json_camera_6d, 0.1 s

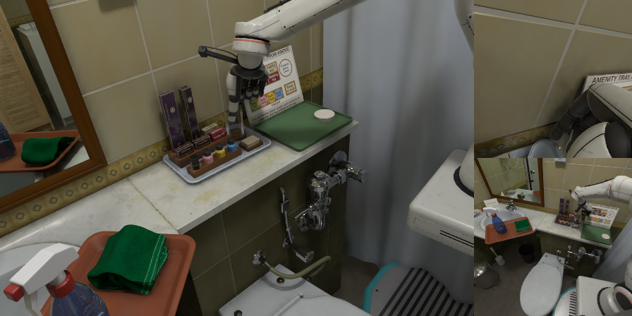R -9 -142 1099, -15 80 58, 11 -56 82, 41, tips 21 23 176, 21 109 178, 9 62 105, -14 58 90, -31 57 82. Base. Camera 577, -12 -83 -55
{"arm": {"position": [-0.009, -0.142, 1.099], "rotation": [-0.982, -0.189, 0.006, 0.114, -0.565, 0.817], "gripper": 0.041, "thumb": [0.021, 0.023, 0.176], "index": [0.021, 0.109, 0.178], "middle": [0.009, 0.062, 0.105], "ring": [-0.014, 0.058, 0.090], "little": [-0.031, 0.057, 0.082]}, "base": [0.000, 0.000, 0.000]}

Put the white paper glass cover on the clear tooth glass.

{"arm": {"position": [-0.010, -0.159, 1.088], "rotation": [-0.982, -0.189, 0.006, 0.114, -0.564, 0.818], "gripper": 0.041, "thumb": [0.021, 0.024, 0.176], "index": [0.021, 0.109, 0.178], "middle": [0.009, 0.062, 0.105], "ring": [-0.014, 0.058, 0.093], "little": [-0.030, 0.056, 0.083]}, "base": [0.000, 0.000, 0.000]}
